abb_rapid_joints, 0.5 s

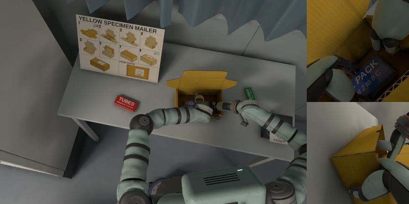R joints 41 60 -49 103 80 -42 -37, 520 -194 821, 47 -5 -88, 15 99 2, 5, tips 13 31 104, 18 48 105, 4 48 103. L joints 85 13 -91 76 63 -79 114, 525 -89 818, 1 0 -100, -100 9 -1, 53, tips 12 -8 104, 17 -73 105, 3 -74 105. Torso joints 240. Base. Camera 94 169 2070, 35 -3 -94, -7 -100 0
T_ROB_R: MoveAbsJ [41.4,59.5,-49.3,102.7,80.1,-42.5,-36.6], vmax, fine, tool0;
T_ROB_R: g_MoveTo 4.9;
T_ROB_R: Set_thumb [12.6,30.5,104.1];
T_ROB_R: Set_index [17.9,47.6,105.0];
T_ROB_R: Set_middle [3.9,48.4,103.4];
T_ROB_L: MoveAbsJ [85.5,13.1,-90.5,75.8,63.4,-79.0,114.2], vmax, fine, tool0;
T_ROB_L: g_MoveTo 53.4;
T_ROB_L: Set_thumb [12.1,-7.6,104.3];
T_ROB_L: Set_index [17.4,-73.4,105.3];
T_ROB_L: Set_middle [3.2,-73.7,105.2];
Set_torso [240.1];
Set_base [0.0,0.0,0.0];

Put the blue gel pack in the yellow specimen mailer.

T_ROB_R: MoveAbsJ [41.3,59.5,-49.3,102.6,80.1,-42.3,-36.8], vmax, fine, tool0;
T_ROB_R: g_MoveTo 0.0;
T_ROB_R: Set_thumb [16.6,42.5,100.1];
T_ROB_R: Set_index [17.4,42.0,103.1];
T_ROB_R: Set_middle [4.1,42.8,100.9];
T_ROB_L: MoveAbsJ [85.3,13.3,-90.7,75.8,63.3,-78.7,114.1], vmax, fine, tool0;
T_ROB_L: g_MoveTo 56.4;
T_ROB_L: Set_thumb [12.6,-7.1,104.3];
T_ROB_L: Set_index [17.4,-74.9,105.3];
T_ROB_L: Set_middle [3.1,-74.2,105.2];
Set_base [0.1,0.1,0.0];
